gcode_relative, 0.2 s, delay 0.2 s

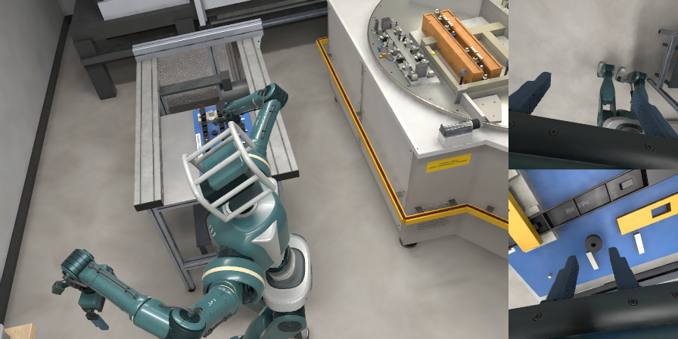R 159 -649 83, -1 0 -100, 6 -100 0, 42. L 366 317 447, 0 0 -100, 0 -100 0, 110. Base. Camera -219 858 1560, 15 -67 -73, -99 -7 -14

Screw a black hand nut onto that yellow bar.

T1 G91 G1 X-0.1 Y-0.3 Z-18.6
